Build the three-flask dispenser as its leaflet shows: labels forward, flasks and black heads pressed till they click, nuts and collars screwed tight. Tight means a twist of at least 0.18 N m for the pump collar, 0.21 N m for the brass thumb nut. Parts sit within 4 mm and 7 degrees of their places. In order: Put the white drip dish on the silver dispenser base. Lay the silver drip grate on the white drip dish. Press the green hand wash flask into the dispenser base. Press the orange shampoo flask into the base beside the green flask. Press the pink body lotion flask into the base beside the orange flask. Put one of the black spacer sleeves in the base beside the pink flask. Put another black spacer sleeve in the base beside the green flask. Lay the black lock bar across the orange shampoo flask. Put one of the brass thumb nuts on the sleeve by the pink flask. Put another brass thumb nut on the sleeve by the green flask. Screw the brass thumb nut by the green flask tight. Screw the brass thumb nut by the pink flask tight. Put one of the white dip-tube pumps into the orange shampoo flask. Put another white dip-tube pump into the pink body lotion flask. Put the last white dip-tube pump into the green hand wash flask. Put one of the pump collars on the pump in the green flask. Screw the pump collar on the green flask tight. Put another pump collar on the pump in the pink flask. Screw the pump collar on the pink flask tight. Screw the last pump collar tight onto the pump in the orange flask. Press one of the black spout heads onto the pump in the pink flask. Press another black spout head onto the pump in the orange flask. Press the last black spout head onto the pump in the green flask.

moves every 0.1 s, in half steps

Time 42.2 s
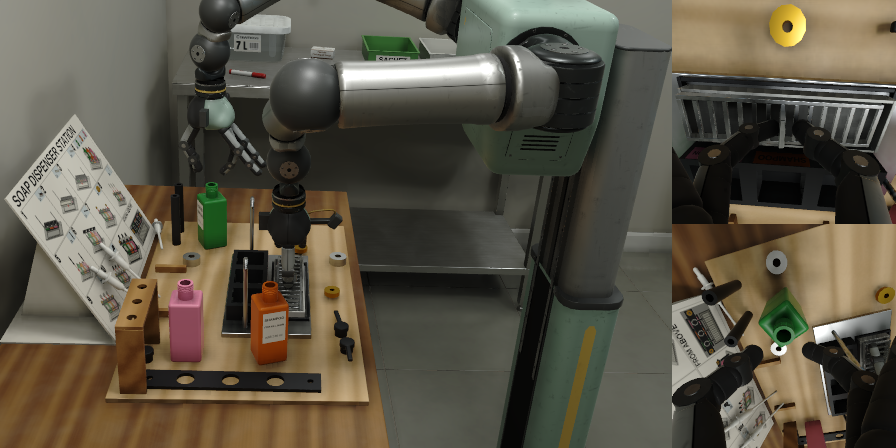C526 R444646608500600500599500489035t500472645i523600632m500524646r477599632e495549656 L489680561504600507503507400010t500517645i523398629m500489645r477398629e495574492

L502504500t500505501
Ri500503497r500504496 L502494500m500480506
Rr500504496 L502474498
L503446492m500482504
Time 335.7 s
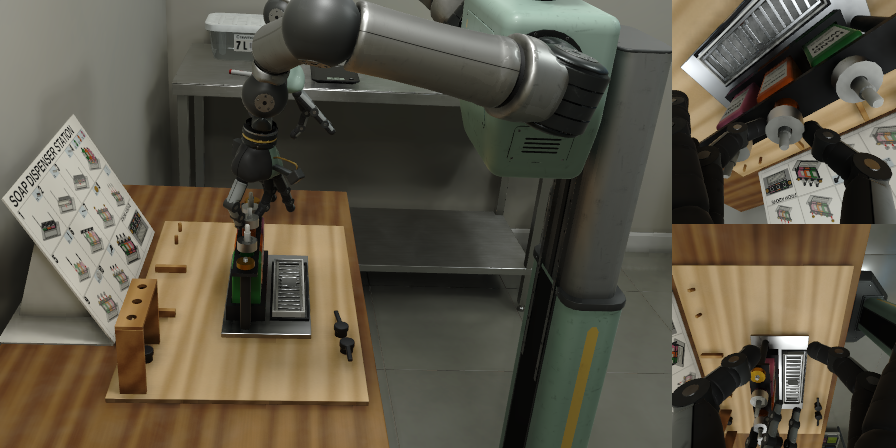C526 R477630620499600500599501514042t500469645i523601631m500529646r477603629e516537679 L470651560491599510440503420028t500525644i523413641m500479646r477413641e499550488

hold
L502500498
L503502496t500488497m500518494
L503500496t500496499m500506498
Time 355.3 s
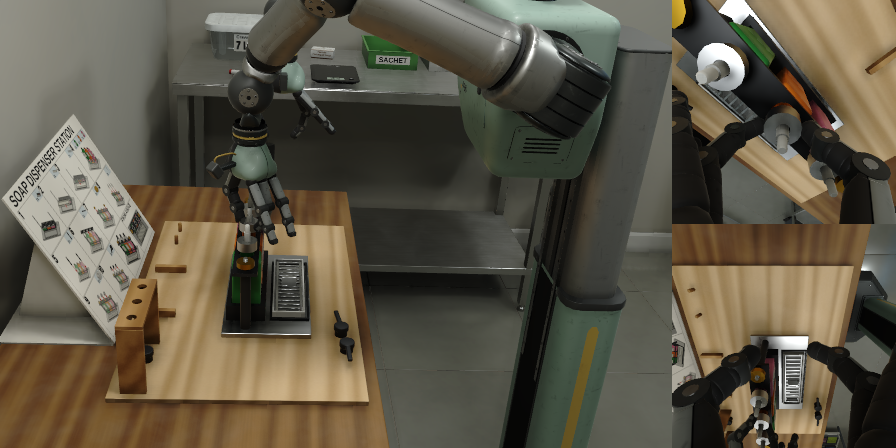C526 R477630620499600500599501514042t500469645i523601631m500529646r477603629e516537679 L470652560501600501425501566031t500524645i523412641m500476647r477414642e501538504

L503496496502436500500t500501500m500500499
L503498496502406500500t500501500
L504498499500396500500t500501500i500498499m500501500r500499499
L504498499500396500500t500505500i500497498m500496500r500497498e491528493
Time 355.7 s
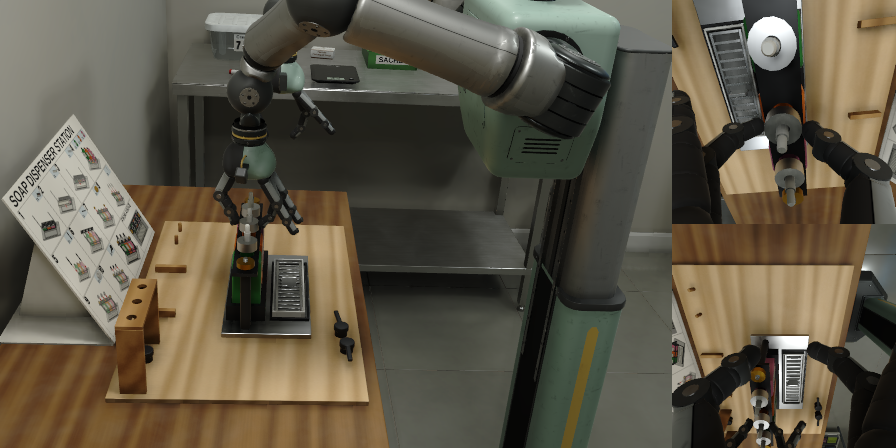C526 R477630620499600500599501514042t500469645i523601631m500529646r477603629e516537679 L470652560501600502400501502033t500526645i523413642m500475646r477414642e499543500

L504500501500396500500t500506500i500496497m500494500r500493495
L504502501500396500500t500496499i500485488m500505499r500483487
L503504496500396500500t500488497i500490492m500516496r500487490
L503502496500418500500t500500501i500489491m500500501r500488490
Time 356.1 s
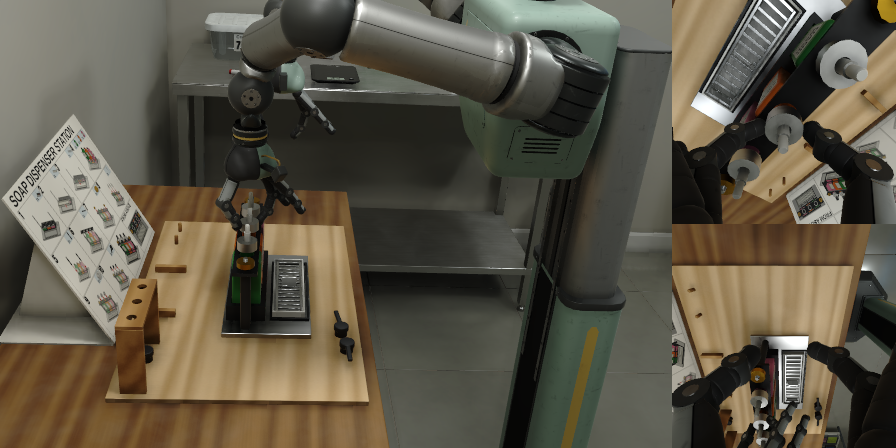C526 R477630620499600500599501514042t500469645i523601631m500529646r477603629e516537679 L470652560501600501426502433030t500524644i523402633m500477645r477404635e497549497

L502500498500460500500t500500501m500500501
L504500499500490500500t500495499i500499500m500510498r500496497
Lt500487496i500506505m500521493r500501500e501492506
L502498498t500484494m500523491r500505504
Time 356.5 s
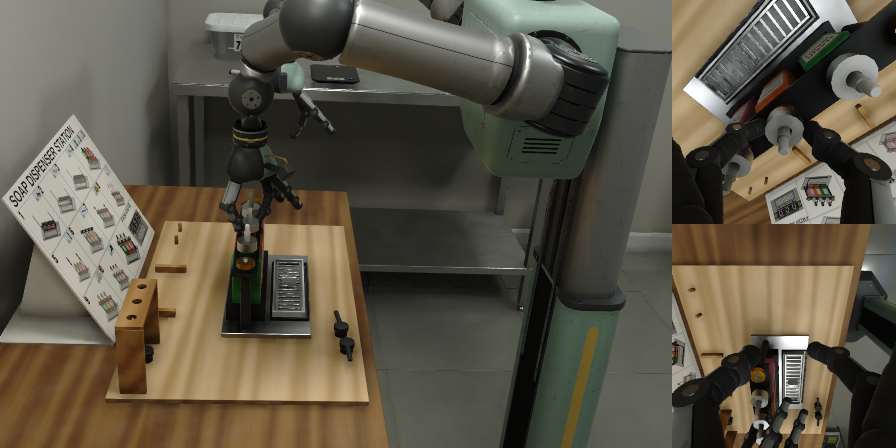C526 R477630620499600500599501514042t500469645i523601631m500529646r477603629e516537679 L470652560501600501433502426029t500525644i523402633m500478646r477402633e497550497

Lt500483495i500506505m500522492r500506505
Li500507505r500507505
L502496498500524500500t500484495i500507505r500507505
L502496498500564500500i500507504m500523491
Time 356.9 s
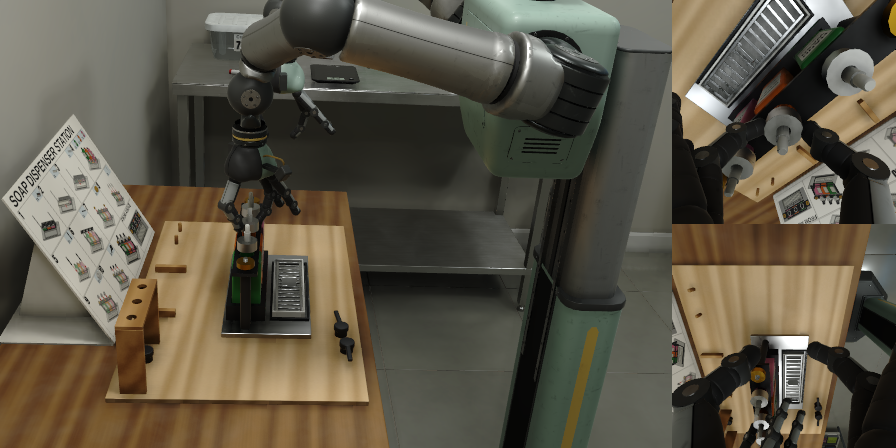C526 R477630620499600500599501514042t500469645i523601631m500529646r477603629e516537679 L470652560502600501424502435028t500523644i523410639m500478646r477410639e497549497

L502498498500594500500t500485495i500506504r500505503
L502498498500606500500i500506503r500503502
L502496498500606500500i500505503r500503502
L502496498500604502500e508470517
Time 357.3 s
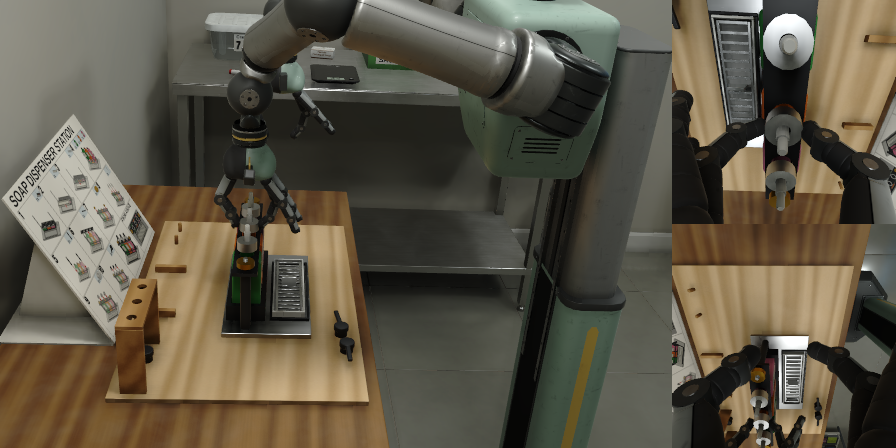C526 R477630620499600500599501514042t500469645i523601631m500529646r477603629e516537679 L470653560502600501400502506028t500523644i523417643m500478646r477414642e498545500

L502498498502604502500i500504502r500501500
L500496498500606500500
L500496498500582500500t500492498i500501500m500512497
L500494498500538500500t500501500i500498499m500501500r500499500
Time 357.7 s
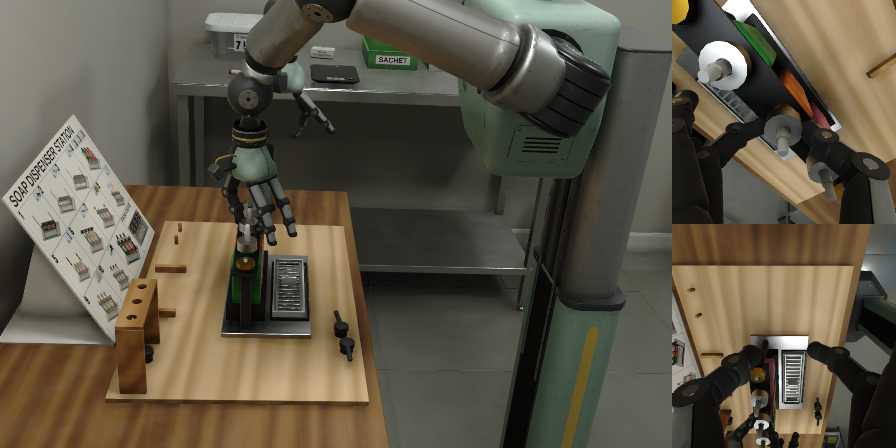C526 R477630620499600500599501514042t500469645i523601631m500529646r477603629e516537679 L470653560502600501425501566029t500524645i523420644m500477647r477415642e500539503

L502494498502486500500m500499500r500500501e502496500
L502496498502436500500r500500501
L503496496500406500500t500501500
L504498499500396500500t500501500m500500499
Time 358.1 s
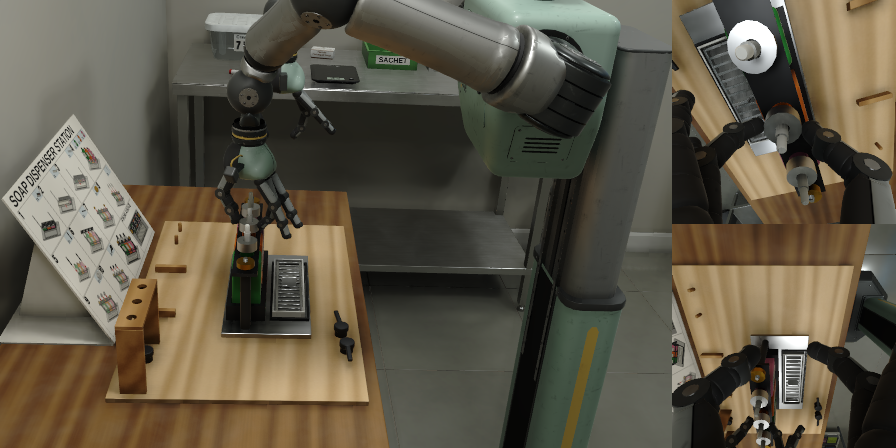C526 R477630620499600500599501514042t500469645i523601631m500529646r477603629e516537679 L470652560502600501403501523033t500525645i523417643m500475647r477415643e500541501

L504500499500394500500t500505500i500498499m500497500r500498499
L504500499500394500500t500506500i500490494m500494500r500492494
L502500498500394500500t500497500i500480486m500503500r500482486e493526493
L503502496500396500500t500495499i500484488m500507499r500485488
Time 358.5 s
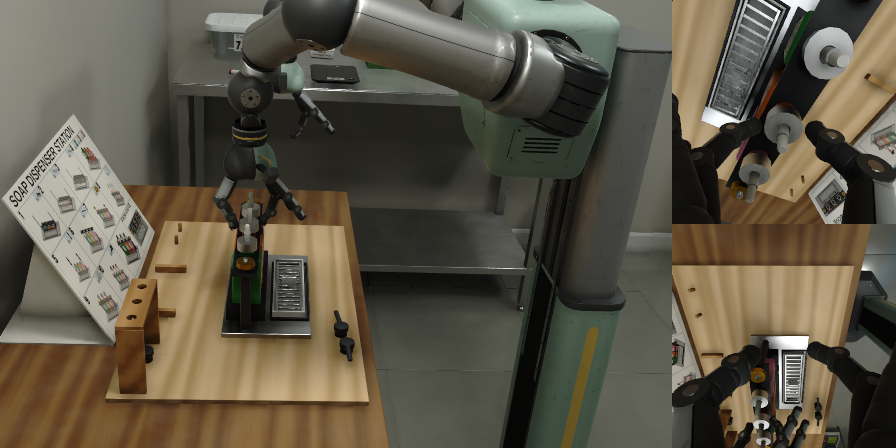C526 R477630620499600500599501514042t500469645i523601631m500529646r477603629e516537679 L470652560501600501415502447036t500527645i523404634m500474646r477404635e498547498

L504502499500418500500t500488498i500495496m500516496r500495496
L504500499500462500500t500501500i500496497m500501500r500496497
L502500498500490500500t500496499i500499499m500506499r500499499
Lt500490497i500504503m500515496r500504503
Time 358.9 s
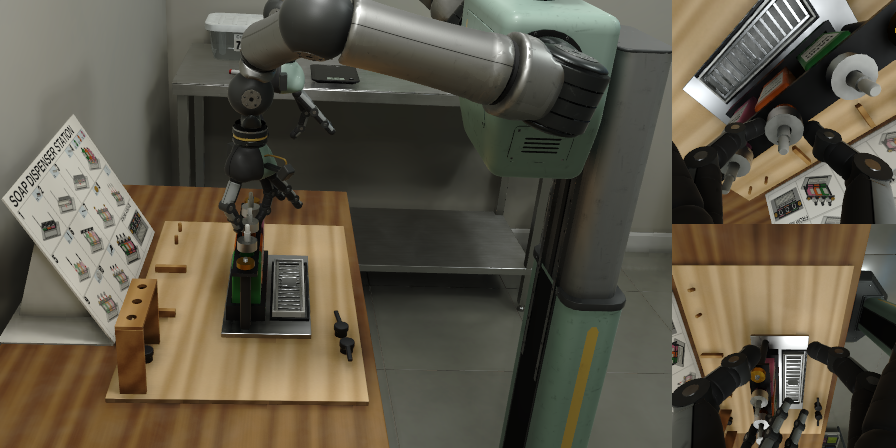C526 R477630620499600500599501514042t500469645i523601631m500529646r477603629e516537679 L470653560501600501433502426030t500525644i523400631m500477646r477399631e497550497

Lt500484495i500506505m500523492r500507505
L503498496500524500500i500506505r500505504
L503498496500566500500t500484495i500506505m500522492r500503502
L502498498500594500500i500507505r500502501
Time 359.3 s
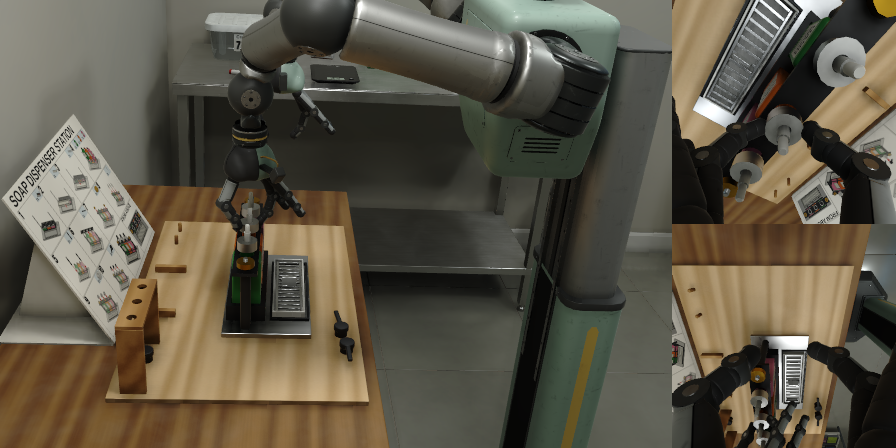C526 R477630620499600500599501514042t500469645i523601631m500529646r477603629e516537679 L470653560502600501413502451028t500524644i523407637m500478646r477411640e497549497

L502498498500602500500i500507504m500523491e506474517
L500498498500604500500
L500498498500606502500i500505503r500497498
L500498498500606502500i500507504e509470520
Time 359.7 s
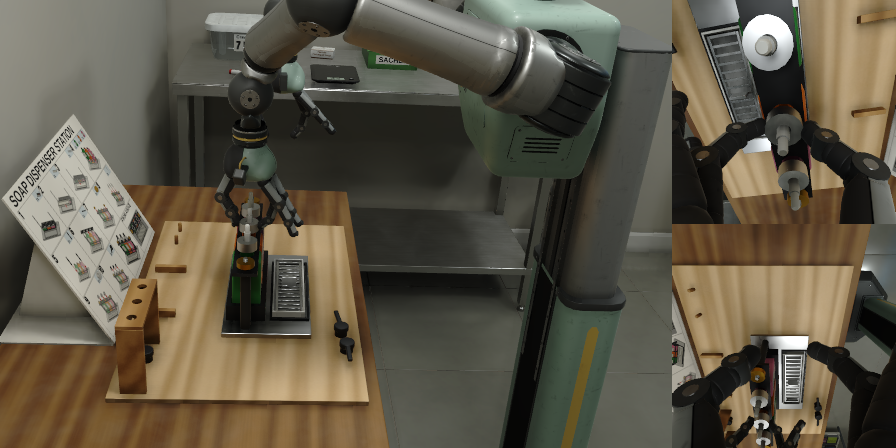C526 R477630620499600500599501514042t500469645i523601631m500529646r477603629e516537679 L470653560501600501403501526028t500524644i523414641m500478646r477415642e499543500

L500498498500604500500
L500496498500582500500t500492498i500501500m500512497r500498499
L500496498502540500500t500501500i500496497m500501500r500501500
L500496498502486500500i500495497m500500499
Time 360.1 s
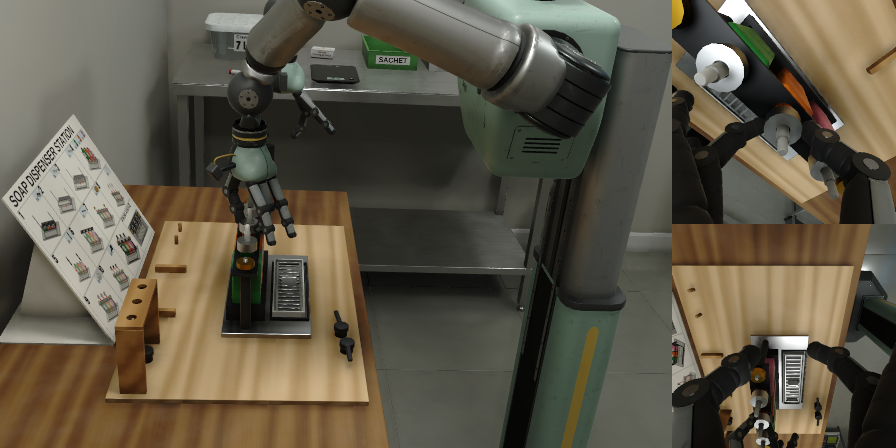C526 R477630620499600500599501514042t500469645i523601631m500529646r477603629e516537679 L470653560502600501425500566031t500524645i523416642m500476647r477415642e500539503

L503496496500434500500t500501500m500500499
L504496499500406500500t500501500r500499500e492524489
L504498499500396500500t500502500i500498499m500499500r500498499
L504498499500396500500t500505500i500497498m500496500r500497498
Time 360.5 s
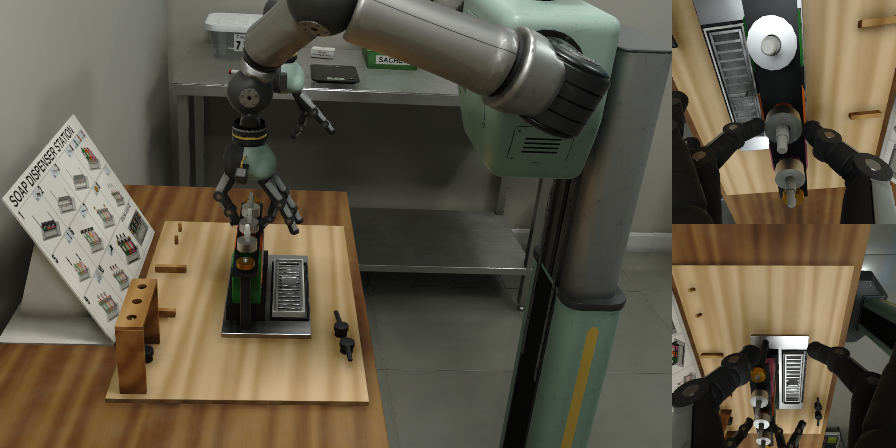C526 R477630620499600500599501514042t500469645i523601631m500529646r477603629e516537679 L470652560502600501400502503034t500526645i523413640m500475646r477414642e499543500

L504500499500394500500t500506500i500491494m500494500r500491494
L502502498500396500500t500496500i500485489m500503500r500484488e493526493
L502502498500396500500t500495500m500504500
L504502499500420500500r500492493
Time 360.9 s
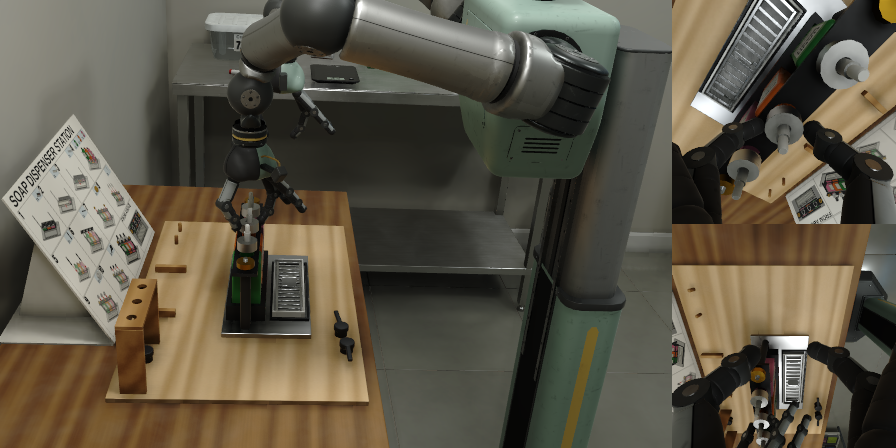C526 R477630620499600500599501514042t500469645i523601631m500529646r477603629e516537679 L470652560502600501426502433033t500526645i523399631m500475646r477399631e497549497

L505500497500460500500t500500501m500501500
Lt500495499i500501501m500508498r500500499
L502498498t500488496i500506505m500517494r500502502
Lt500484494m500523491r500505504
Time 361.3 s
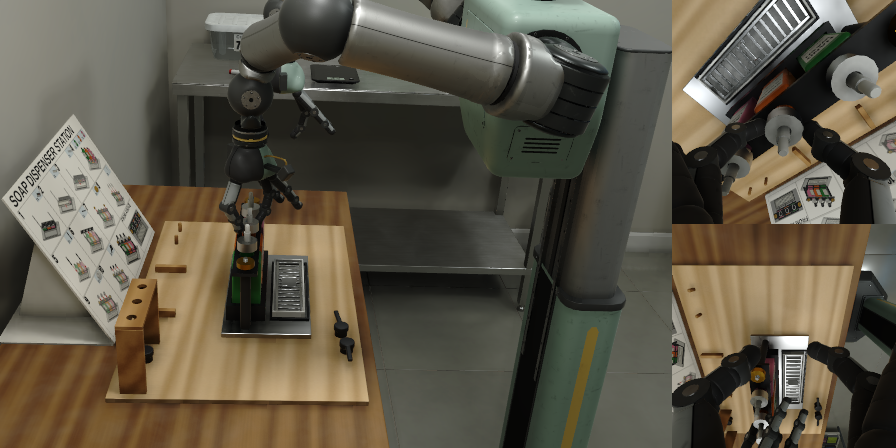C526 R477630620499600500599501514042t500469645i523601631m500529646r477603629e516537679 L470653560502600501433502426029t500524645i523401632m500478646r477402633e497551497

L502498498500524500500i500506505m500521492r500506504
L502498498500566500500t500484495i500506505m500522492r500506505
L502498498500596502500i500507505r500507504
L502498498500604502500i500507505m500523492r500507504e506472517
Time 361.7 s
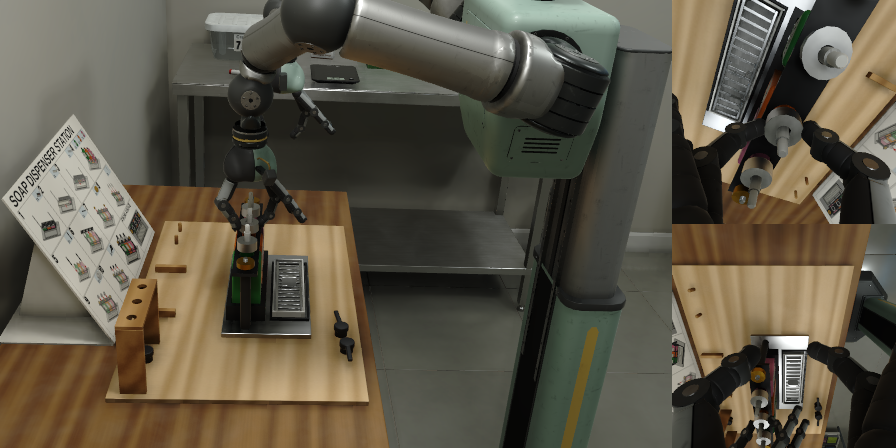C526 R477630620499600500599501514042t500469645i523601631m500529646r477603629e516537679 L470653560501600501405502468028t500524644i523409638m500478645r477411639e498548498

L502496498500606500500r500507504
L502496498500604500500i500505503r500507504
L500498500500606500500i500503502r500507504e509472520
L500498498500604500500
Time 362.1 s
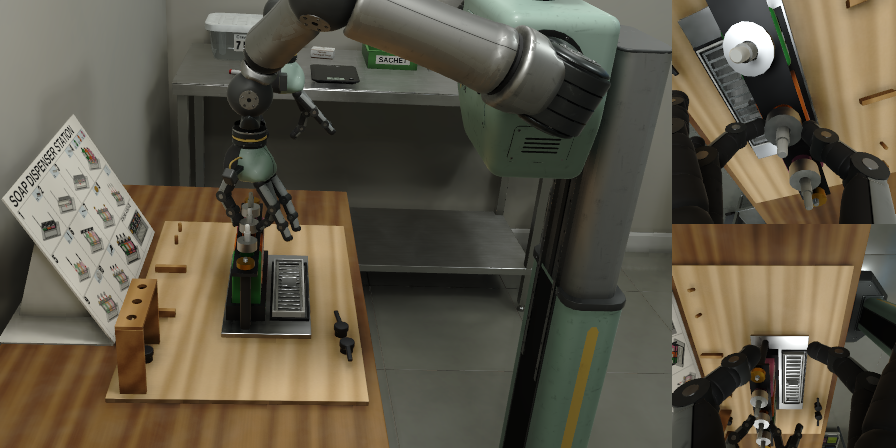C526 R477630620499600500599501514042t500469645i523601631m500529646r477603629e516537679 L470653560502600501411501545028t500523645i523413641m500477646r477419644e499542502

L502496498502582500500t500492498m500512497r500501500
L502494498502540500500t500501500i500499499m500501500r500496498
L502494498500486500500m500500499r500496498
L502496498500434502500t500501500m500500499
